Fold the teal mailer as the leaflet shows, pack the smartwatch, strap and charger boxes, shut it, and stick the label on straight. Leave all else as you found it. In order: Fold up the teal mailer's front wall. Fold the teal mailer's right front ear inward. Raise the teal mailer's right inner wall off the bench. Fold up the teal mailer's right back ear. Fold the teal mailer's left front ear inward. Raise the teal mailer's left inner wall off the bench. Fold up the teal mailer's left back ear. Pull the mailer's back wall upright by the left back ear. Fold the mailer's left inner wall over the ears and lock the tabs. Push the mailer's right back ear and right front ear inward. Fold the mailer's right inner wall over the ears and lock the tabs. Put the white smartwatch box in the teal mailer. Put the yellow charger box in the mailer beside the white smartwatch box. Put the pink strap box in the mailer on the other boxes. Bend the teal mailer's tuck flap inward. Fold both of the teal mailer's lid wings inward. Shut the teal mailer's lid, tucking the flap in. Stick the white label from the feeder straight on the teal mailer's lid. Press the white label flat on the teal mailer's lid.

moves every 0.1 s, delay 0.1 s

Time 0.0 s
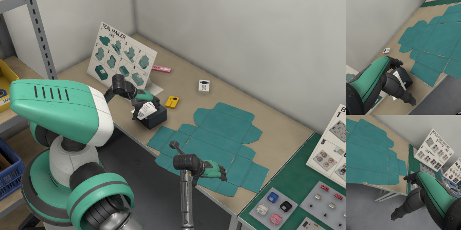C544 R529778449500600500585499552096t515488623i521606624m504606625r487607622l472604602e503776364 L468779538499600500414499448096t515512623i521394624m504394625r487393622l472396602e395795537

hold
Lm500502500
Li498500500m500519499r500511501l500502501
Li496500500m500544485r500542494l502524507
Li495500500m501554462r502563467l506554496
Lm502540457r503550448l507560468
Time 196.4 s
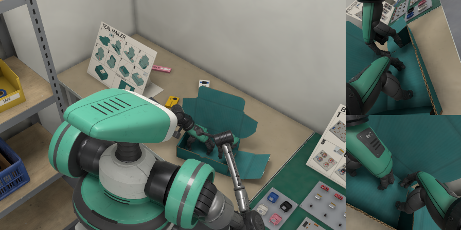C544 R553805508500600500538500592046t515517624i524576625m507579626r490540566l479539559e561783405 L527815515500600500403500524068t515494624i524411625m506411625r490459565l479461559e424772503

R501500499
R504500497m500498500
R506500496
R506500497m499499499
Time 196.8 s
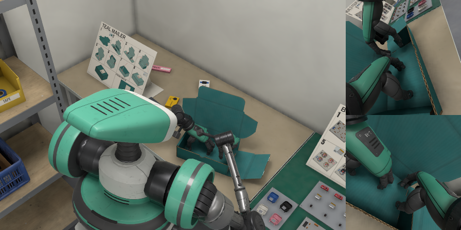C544 R554805507500600500538500592044t515517624i524576625m507577626r490540566l479539559e561783404 L528815515500600500403500524068t515495624i524411625m506411625r490459565l479461559e424772503

R505500498
R504500498
R504500498
R504500498
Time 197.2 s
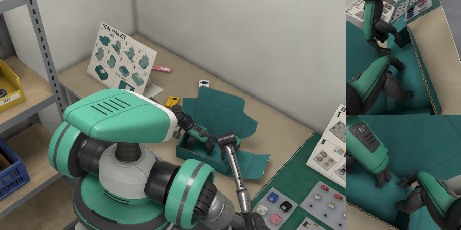C544 R556805506500600500538500592044t515517624i524576625m506576625r490540566l479539559e562782403 L528815515500600500403500524068t515495624i524411625m506411625r490459565l479461559e424772503

R505500498
R507500497
R509500495
R511500494
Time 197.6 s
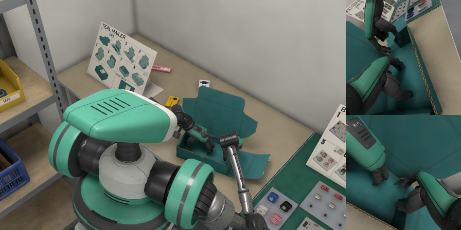C544 R559805505500600500538500592044t515517624i524576625m506576625r490540566l479539559e563781401 L528815515500600500403500524068t515495624i524411625m506411625r490459565l479461559e424772503

R512500494
R514499494
R514499493
R515499493
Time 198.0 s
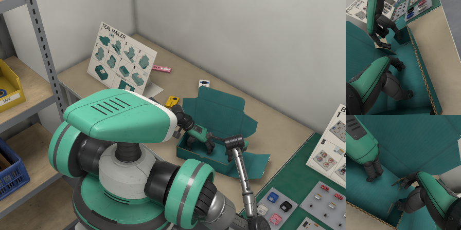C544 R564805502500600500538500592044t515517624i524576625m506576625r490540566l479539559e565780398 L528815515500600500403500524068t515495624i524411625m506411625r490459565l479461559e424772503

R514497493500499500500
R514493494500498500500
R512486494500495500500
R509478495500492500500t499500500
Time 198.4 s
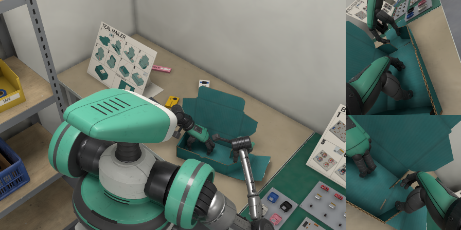C544 R569802499500600500535500594044t516517624i524576625m506576625r490540566l479539559e568777395 L528815515500600500403500524068t515495624i524411625m506411625r490459565l479461559e424772503

R508472496500490500500
R509471496501489501500
R512476495502487503500
R517485492505486506500
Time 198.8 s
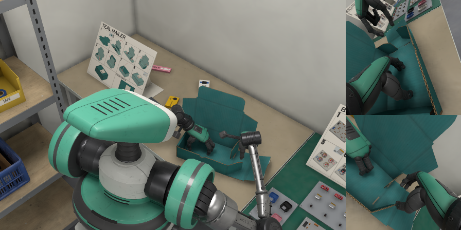C544 R573791498499600502520498598043t515518624i524576625m506576625r490540566l479539559e572772393 L528815515500600500403501524068t515495624i524411625m506411625r490459565l479461559e424772503

R523493490507485508500
R526498488509485509500
R528498488509485509500
R529499488510485509500
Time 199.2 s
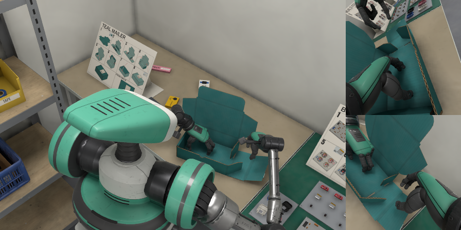C544 R582789493487598511501489599043t515518624i524576625m506576625r490540566l479539559e573769386 L528815515500600500403500524068t515495624i524411625m506411625r490459565l479461559e424772503

R529499489510484510500
R528500488510484510500
R528499488509484509500
R528499489509485509500
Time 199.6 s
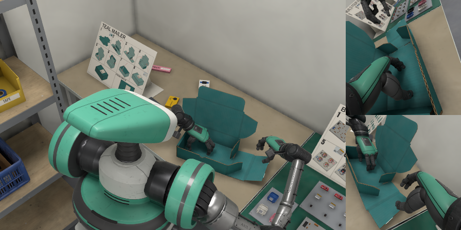C544 R593789489471593520482474595043t515518624i524576625m506576625r490540566l479539559e573770387 L528815515500600500403500524068t515495624i524411625m506411625r490459565l479461559e424772503

R528500489509485509500
R529501489509485509500
R526505490509486508500
R521514492507488506500
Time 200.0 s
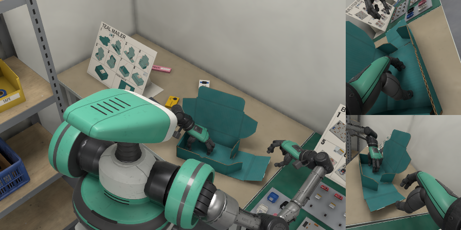C544 R604789485455586525467458585043t515518624i524576625m506576625r490540566l479539559e575768399 L528815515500600500403500524068t515495624i524411625m506411625r490459565l479461559e424772503

R514522494504492504500
R507524497
R502519499500499500500
R500511500
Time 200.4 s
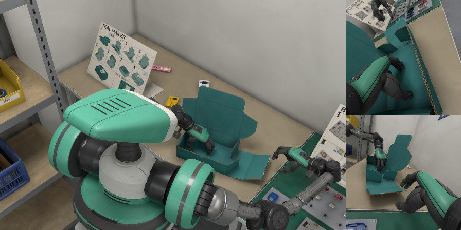C544 R607797483449583525463453580043t515518624i524576625m506576625r490540566l479539559e576766406 L528815515500600500403500524068t515495624i524411625m506411625r490459565l479461559e424772503

hold
R500500500
hold
hold
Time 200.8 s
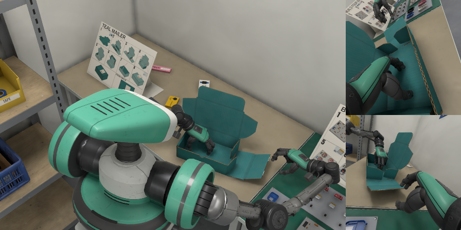C544 R607798483450583525463454580043t515518624i524576625m506576625r490540566l479539559e576766406 L528815515500600500403500524068t515495624i524411625m506411625r490459565l479461559e424772503

Rt500501500i500499500
Rt500507500i500493500m500494501
Rt500512500i500488500m500489501
Rt500511500i500487500m500488500
Rt500506500i500494500m500494500
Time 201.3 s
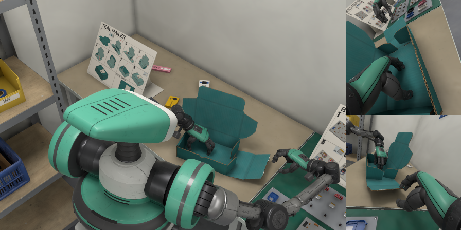C544 R607798483450583525463454580023t515528624i524565626m506566626r490540566l479539559e576766406 L528815515500600500403500524068t515495624i524411625m506411625r490459565l479461559e424772503

Rt500503500i500496500m500495500
Rt500500499m500499500
Rt501508498i499494499m500495498r500500499l500500499
Rt500502500i500500499m501499499r500500501l501500500
Rt500505499i499498499m500497499r499500500
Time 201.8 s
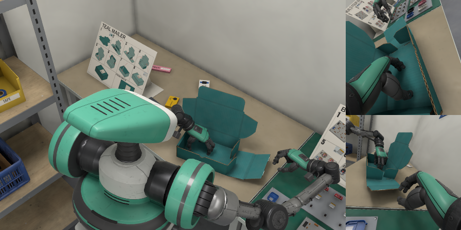C544 R607798483450583525463454580011t516533623i523559625m506561625r490540565l479539559e576766406 L528815515500600500403500524068t515495624i524411625m506411625r490459565l479461559e424772503

Rt499496501i500503501m500501501
R500502500t499500500i500500501m500500501
R499505500t500498501i501502501m500502501
R499509501i500501500m500501500
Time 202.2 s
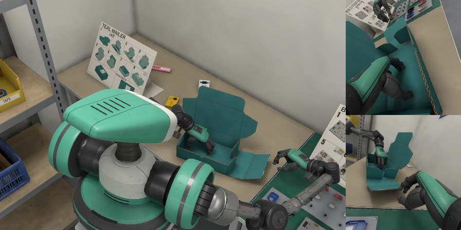C544 R607799483450583525463454580013t515533624i523560626m506561625r490540566l479539559e576767406 L528815515500600500403500524068t515495624i524411625m506411625r490459565l479461559e424772503

R498513501
R498515502
R496515502
R494513503
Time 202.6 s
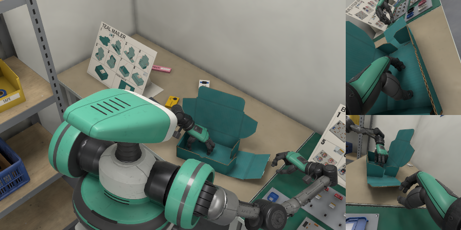C544 R606804484450583524463454581015t515532624i523562626m506562625r490540566l479539559e575768407 L528815515500600500403500524068t515495624i524411625m506411625r490459565l479461559e424772503

R492510504
R490506505
R489503506
R489498505499500499500
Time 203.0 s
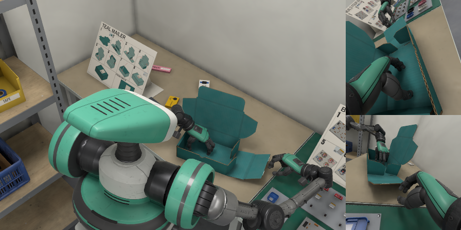C544 R603808485450583524463454581015t515532624i523562626m506562625r490540566l479539559e573770407 L528815515500600500403500524068t515495624i524411625m506411625r490459565l479461559e424772503

R490494505499500497500
R491490504498500496500
R491489504497500495500
R491487504497500494500i501501500
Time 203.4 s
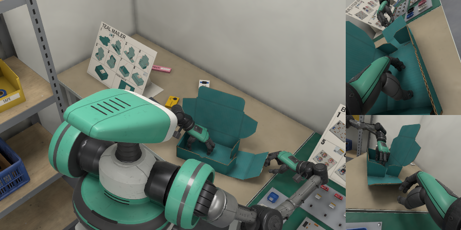C544 R599805487453585523461457582014t515532624i523561625m506561625r490540566l479539559e572772403 L528815515500600500403500524068t515495624i524411625m506412625r490459565l479461559e424772503

R490486505497500493500
R489485505497499493500
R487485505497498493500
R486486504498497493500
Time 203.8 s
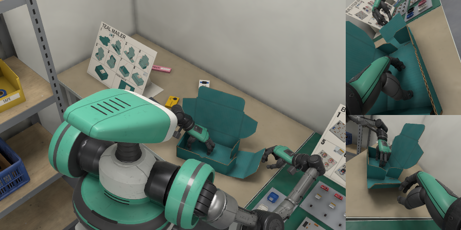C544 R596799489462590519457464583014t515532624i524560625m506562625r490540566l479539559e573771400 L528815515500600500403500524068t515495624i524411625m506412625r490459565l479461559e424772503

R485486504498497493500i500502500
R487487503499497495500
R490490502499497496500
R495494501
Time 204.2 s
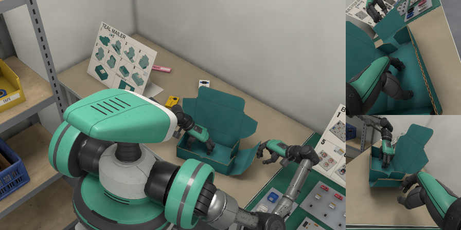C544 R591794490469594515451470582015t515532624i524562625m506562625r490540566l479539559e573771398 L528815515500600500403500524068t515495624i524411625m506411625r490459565l479461559e424772503

R498497501500499499500i500499500
hold
hold
hold
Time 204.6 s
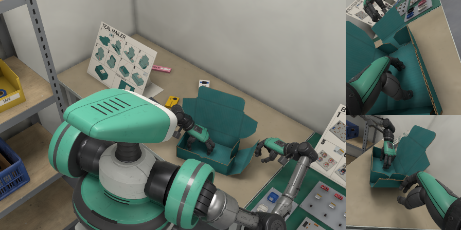C544 R590793490470594515449471581014t515532624i524561625m506562625r490540566l479539559e573770398 L528815515500600500403500524068t515495624i524411625m506411625r490459565l479461559e424772503

hold
R500499499
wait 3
R498498499500499500500t500496500i500505500m500504500
R496497498501497499500t500490500i500510500m500510500
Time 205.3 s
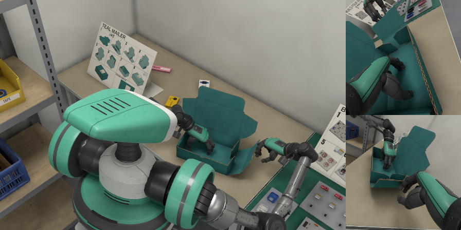C544 R590793490470594515449471581016t515531624i524562625m506563625r490540566l479539559e573770398 L528815515500600500403500524068t515495624i524411625m506411625r490459565l479461559e424772503

R494495496501495498500t500485500i501516500m500514500
R492494495502493498500t500487500i500518500m500512500
R490493496502492498500i500514500
R487493498501492498500i499509499m500503500
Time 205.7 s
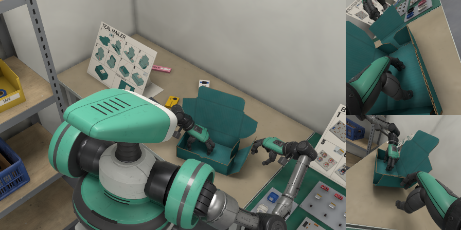C544 R587790488471595514442471576048t515516624i524582625m506577625r490540566l479539559e574770397 L528815515500600500403500524068t515495624i524411625m506411625r490459565l479461559e424772503

R486493501501493498500
R485493503501494498500i500501500
R484494504501493498500i500499501
R483495504501493498500i500497501
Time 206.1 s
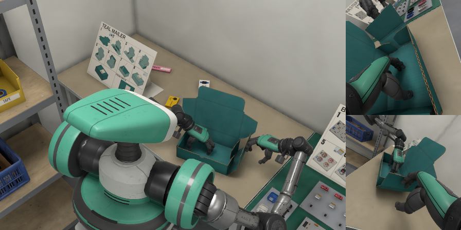C544 R580788489473596513433472568051t515515624i523584625m506578625r490540566l479539559e574770398 L528815515500600500403500524068t515495624i524411625m506411625r490459565l479461559e424772503

R483496504502493498500i500496500
R482497504502493498500i501496500
R480497506501492496500
R479497507501491495500i500498500
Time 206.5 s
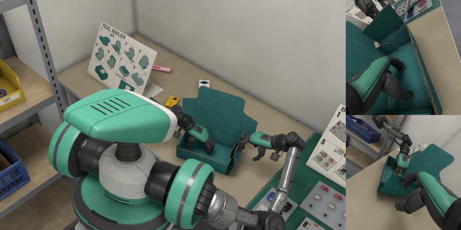C544 R574787491476596512426473562049t515515624i524580625m506578625r490540566l479539559e573771400 L528815515500600500403500524068t515495624i524411625m506411625r490459565l479461559e424772503

R478498508500491494500
R478499508500492493500i500499500
R479501509498495492500
R480504509497497492500
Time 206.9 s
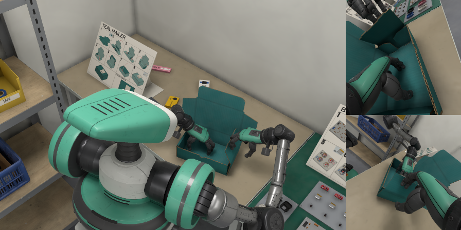C544 R566786494484598510418481554048t515515624i524579625m506578625r490540566l479539559e573771404 L528815515500600500403500524068t515495624i524411625m506411625r490459565l479461559e424772503

R482507509496499492500m501501500
R484510508495499492500
R487512507495500492500m500501500
R489514506496500493500
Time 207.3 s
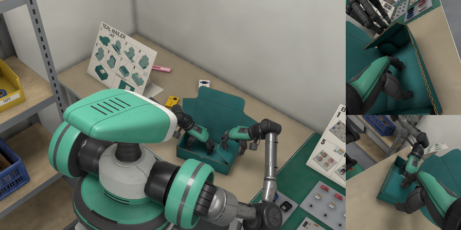C544 R560790497495600503416494553048t515515624i524576625m507579625r490540566l479539559e572771408 L528815515500600500403500524068t515495624i524411625m506411625r490459565l479461559e424772503

R492516504497500495500i500503501
R496517502498500497500
R498517501m500500501
R500516500i500503500m500499500
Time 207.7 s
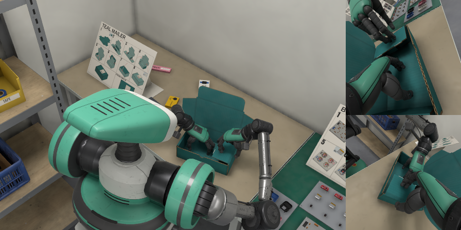C544 R557796498500600500416500553049t515515624i524579626m506579625r490540566l479539559e571772409 L528815515500600500403500524068t515495624i524411625m506411625r490459565l479461559e424772503

R500513500i500501500
R500509500i500499500
R500505500m500501501
hold
